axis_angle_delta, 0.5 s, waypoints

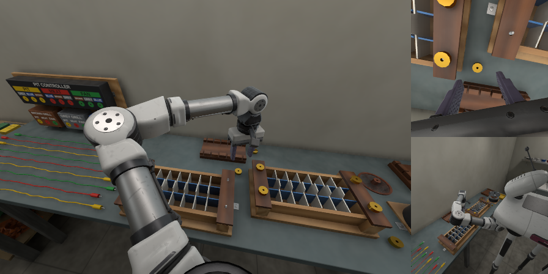R 691 -38 985, -1 0 -100, -43 90 1, 60. Base. Camera 255 16 1409, 76 15 -63, 19 -98 0

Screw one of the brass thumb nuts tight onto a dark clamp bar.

position: 1.3 -0.4 -0.1; rotation: 0.04 -0.19 0.98 2.5
base: 0.0 0.0 0.0
